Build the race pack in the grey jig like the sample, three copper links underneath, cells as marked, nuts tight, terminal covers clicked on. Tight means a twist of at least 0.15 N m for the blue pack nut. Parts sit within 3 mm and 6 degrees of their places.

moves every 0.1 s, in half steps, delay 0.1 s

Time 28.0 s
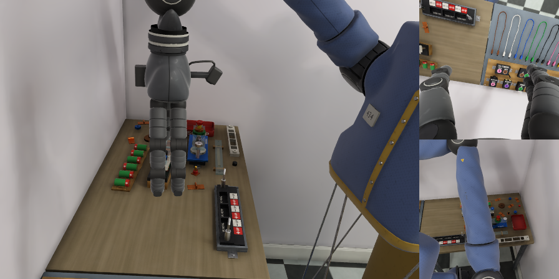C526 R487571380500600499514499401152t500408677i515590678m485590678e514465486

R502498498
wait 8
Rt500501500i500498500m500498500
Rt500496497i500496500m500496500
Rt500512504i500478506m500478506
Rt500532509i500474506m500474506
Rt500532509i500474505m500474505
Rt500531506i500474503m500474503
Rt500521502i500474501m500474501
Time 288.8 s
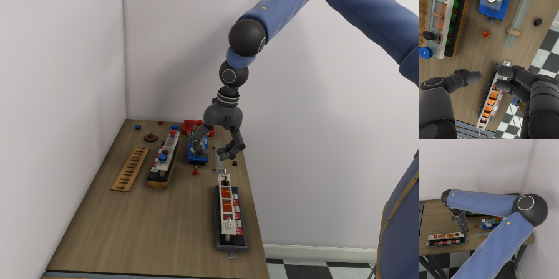C526 R509624476487599508597511522026t500475658i515523660m485524660e585494543

R459544553502502502500
R475540532
R488530514
R498516502
hold
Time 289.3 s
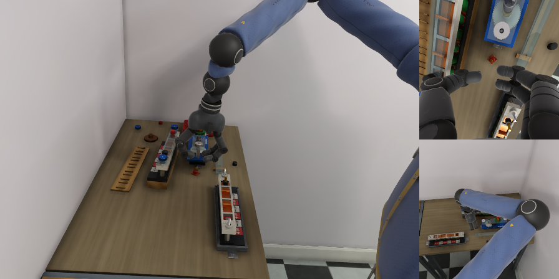C526 R500635487486599509597512520026t500475658i515523660m485524660e583501545

hold
hold
hold
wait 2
R500506504
R498516510502504502500
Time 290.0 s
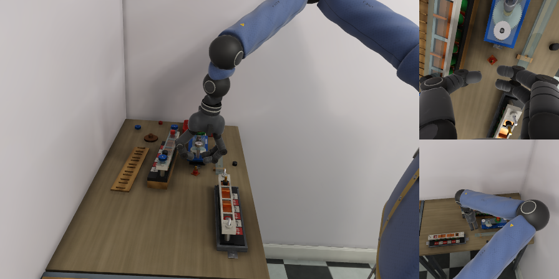C526 R500635487485599509597513520026t500475658i515523660m485524660e583502546

R496526512506516506500
R496534512510526508500e474518490
R498540506508524508500e472522490
R500542500506518506500
R502534498
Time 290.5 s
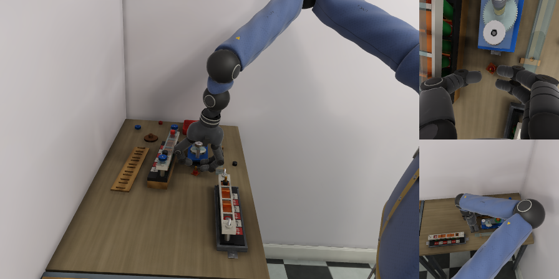C526 R499646490482597517598518503026t500475658i515523660m485524660e577507544

R502524498502502502500
R502510498
hold
hold
hold
Rt500505500i500495500m500495500
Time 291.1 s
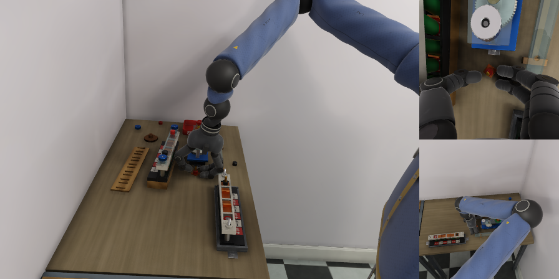C526 R499649490481597518598518502026t500475658i515523660m485524660e576510544

hold
Rt500505500m500495500
Rt500503500i500495500m500495500
Rt500503500i500495500m500495500
Rt500503500m500495500
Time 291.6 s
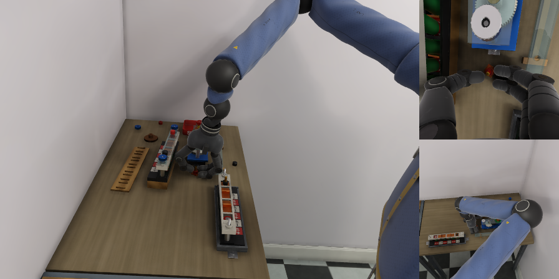C526 R499649490481597518598518502013t500481658i515516660m485516660e576510544

Rt500503500i500495500m500495500
Rt500504500i500495500m500495500
Rt500501500i500499500m500495500
Rt500499500i500501500m500495500
Rt500501499i500498499m500500499
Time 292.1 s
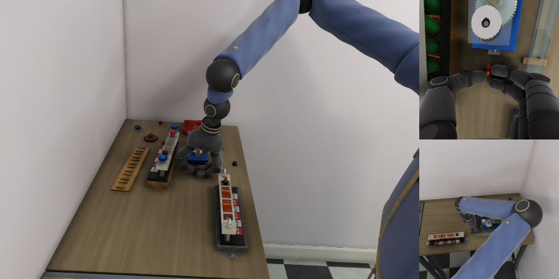C526 R499649490481597518598518503006t500483659i515514660m485509660e576510544

Rt500504498i500496498m500499499
Rt500506497i500494498m500499498
Rm500498499
hold
Ri500494497
hold
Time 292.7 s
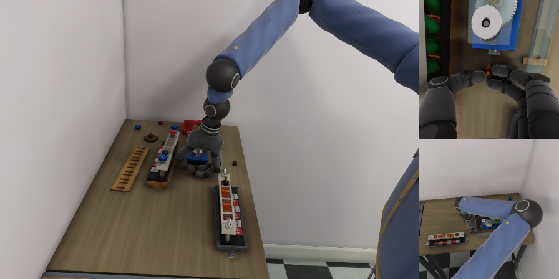C526 R499649490481597518598518503004t500484659i515514661m485507658e576510544

hold
R500488498
R500476498500502500500
R500460496496512500500
R502446494494524500500t500503499i500497499m500499500
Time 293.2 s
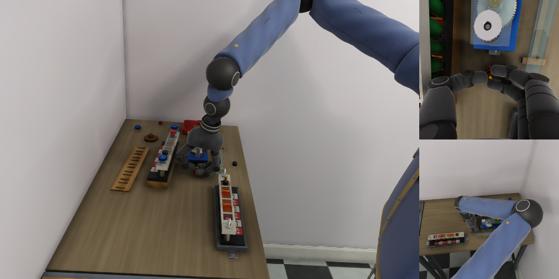C526 R499646490482597518598518501000t500488656i515509658m485507658e577507544

R504432486490540500500t500501503i500499502m500500502e514470496
R504440482490542500500t500502503i500499502m500500502e510474494
R502466486t500503502
Rt500501500i500499500m500499500
R500500500500502500500t500502498i500497499m500497499
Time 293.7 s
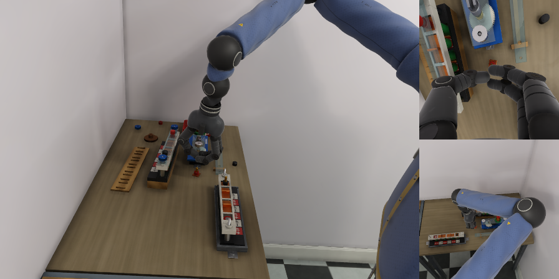C526 R500634488486598516595518474000t500491659i515507660m485507660e580502543

Rt500504497i500496498m500496498
hold
Rt500501500i500499500m500499500
Rt500499500i500500501m500500501
Rm500501500
Rm500500499
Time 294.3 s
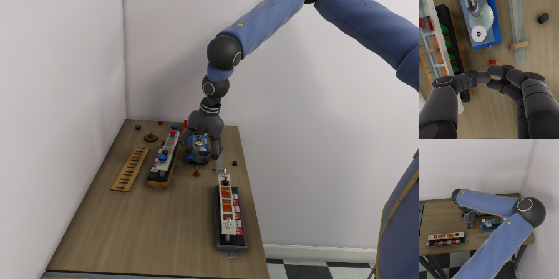C526 R500634488486598516595518473000t500491658i515506660m485506660e580502543

Rt500501500
Rt500503499i500498499m500498499
Rt500502499i500499499m500499500
Rt500495500i500505500m500505501
Rt500487501i500514500m500514501
Rt500484503i500517501m500517501
Rt500488501m500513500
Ri500507500
Rt500498499
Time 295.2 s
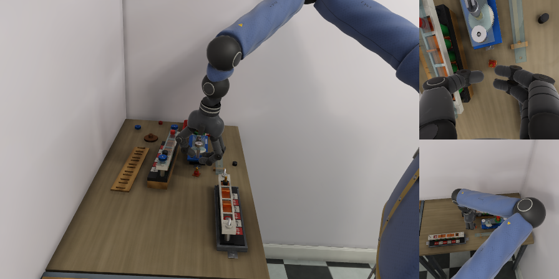C526 R500634488486598516595518473023t500476660i515522660m485522660e580502543

hold
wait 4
R504490494500498500500
R508484492500492498500
R510482492498476492500
R510484492496458486500
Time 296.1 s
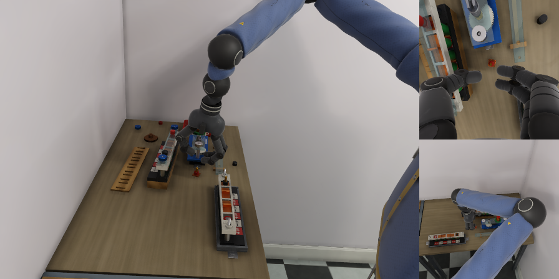C526 R501632487486598515596517476026t500475659i515523660m485523660e580501543

R508494492492444482500
R506504492490438482500e506500504
R504510494490442484500
R502510496490450488500
R500510498492466492500
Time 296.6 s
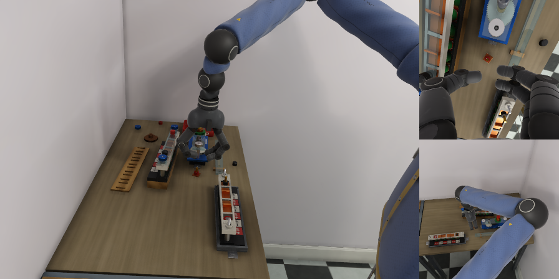C526 R503633486497600503596502529026t500475659i515523660m485523660e582500544

R502506500496480496500
R502500498498490498500
hold
hold
hold
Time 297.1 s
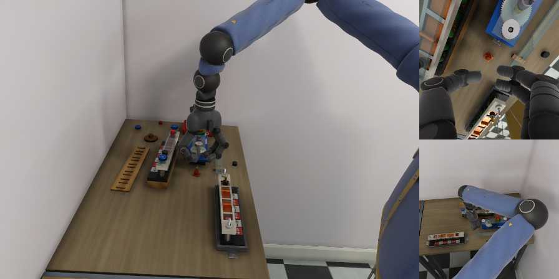C526 R503634486500600500591500543026t500475659i515523660m485523660e582501544

R500498498
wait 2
R498506502
R496516508
R492530512502498500500
R492540514
R494544508500498502500
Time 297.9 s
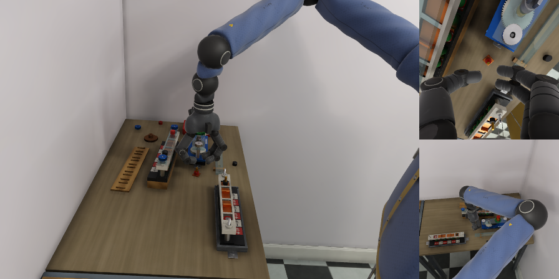C526 R502640488501600500590499543026t500475659i515523660m485523660e580506545

R498542502e490528504
R502534498
R500520496
R500508496
hold
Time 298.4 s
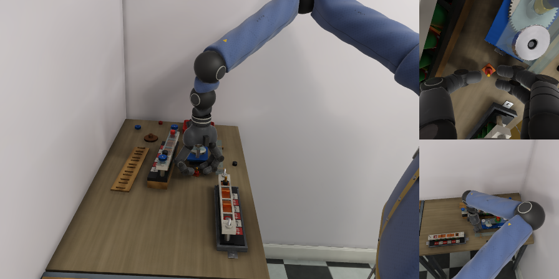C526 R501649489500600500590500544026t500475659i515523660m485523660e578510545

R502498498
hold
Rt500506500i500496500m500496500
Ri500495500m500495500
Rt500506500i500495500m500495500
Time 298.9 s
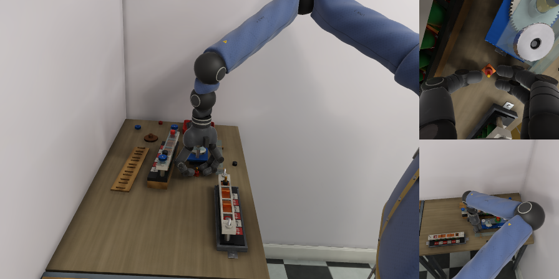C526 R501649489500600500590500544019t500479659i515521660m485521660e578510545

Ri500495500m500495500
Rt500503500i500495500m500495500
Ri500495500m500495500
Rt500503500i500495500m500495500
Rt500504500i500495500m500495500
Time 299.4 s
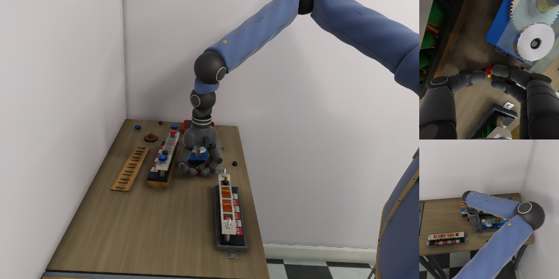C526 R501649489500600500590500544008t500483659i515514660m485513660e578510545

Rt500499500i500500499m500495500
Ri500500499m500495500
Rt500502498i500498498m500500499
Rt500504498i500496499m500500499
Rt500506497i500495498m500499498
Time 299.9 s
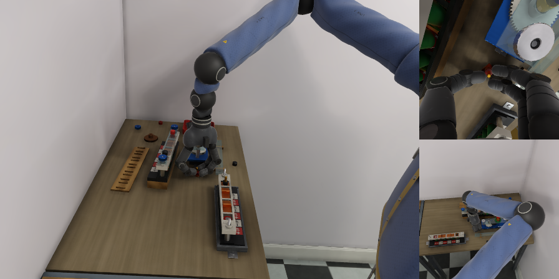C526 R501649489500600500590500544006t500483659i515514660m485509659e578510545

Ri500494498
hold
hold
R500490498
R500478498500498500500i500493497
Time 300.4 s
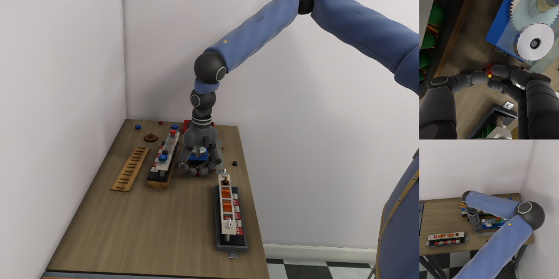C526 R501649489500600500590500544004t500484659i515515661m485508658e578510545

R502462494500492500500
R504450488500482500500
R508442472502470500500
R515440454502460498500
R521444432500448498500e492452470
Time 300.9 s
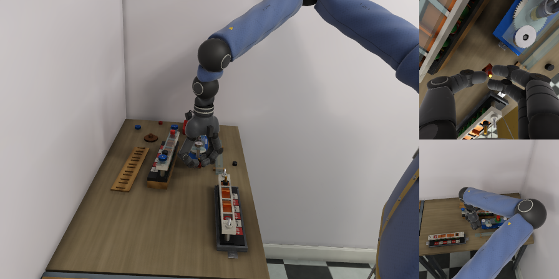C526 R503636483500600501578500563004t500484659i515515661m485508658e580500542

R525454418500440500500e489454466
R531462410500432498500e481460462
R532468407498428498500e479464460
R530472406498426498500e477466458
R529474408498426500500e477470456
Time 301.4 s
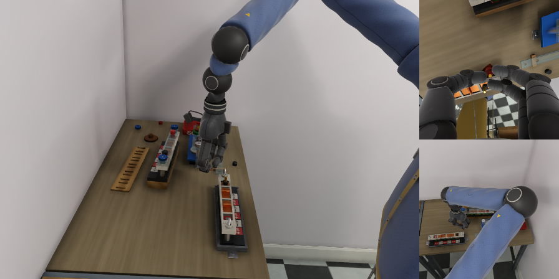C526 R510627462499600501530500595004t500484659i515515661m485508658e576490533

R530474406498426500500e477470454
R532474405498428498500t500504498i500492495e473470448
R534480405500430498500
R530486404498434500500
R527500414498444500500
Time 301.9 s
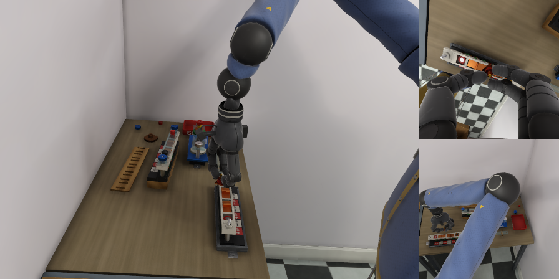C526 R519621433499600500456499590004t500484659i515514661m485508658e566479514

R523516428498454498500
R517534450498464498500e465516467
R508544472498472500500
R504540488500484500500
R502530496
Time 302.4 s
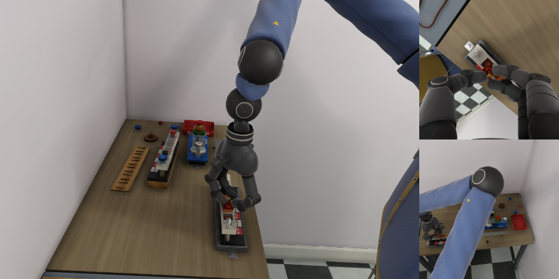C526 R523630422500600500430500571004t500484659i515514661m485508658e557482505

R502516498
hold
hold
hold
hold
hold
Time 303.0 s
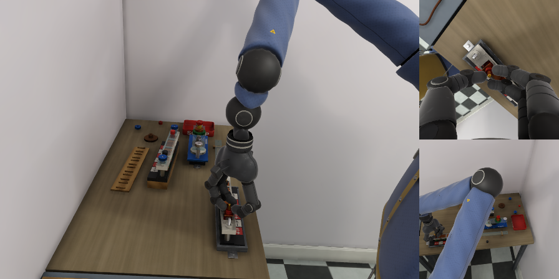C526 R523632422500600500430500572004t500484659i515514661m485508658e556484505

hold
R500498496502500498500
R498500492508500492500
R498502490512500488500
R498504492514500486500
R500502494510500490500
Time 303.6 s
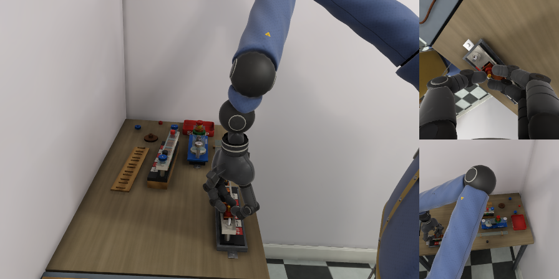C526 R523633421508599507430500572004t500484659i515514661m485508658e551484496

R500502496
R500502498
R500502496500500502500
R498500496496500504500
R500500496492500508500
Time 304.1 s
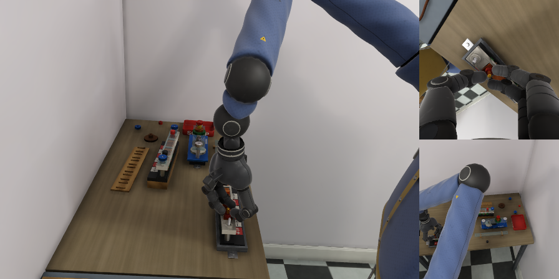C526 R522634421508599508430500572004t500484659i515514661m485508658e550484495

R502500498490500510500
R504500500490500510500
R504502500492500508500
R502502498494500506500
R500502498
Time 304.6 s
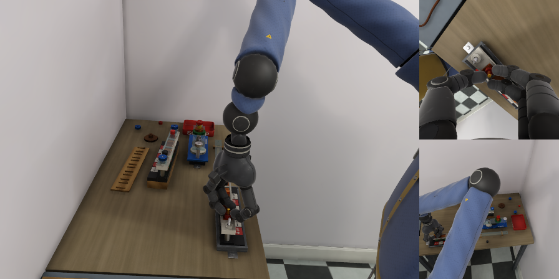C526 R523635421501600500430501572004t500484659i515514661m485508658e553487504

R500502498
R502502498
hold
hold
hold
